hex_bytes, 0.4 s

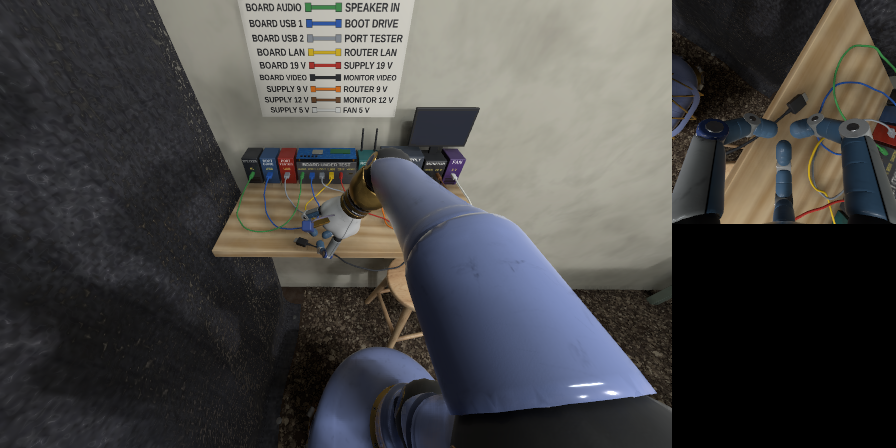R -42 396 361, -50 84 21, -6 -28 96, 17, tips 0 -17 133, 14 8 132, -14 8 133. Base. Head 0 44. Camera 439, 0 69 72, 100 0 0

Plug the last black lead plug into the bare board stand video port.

80E80184680A8137FBE11800800800800800800800800800800800800800800
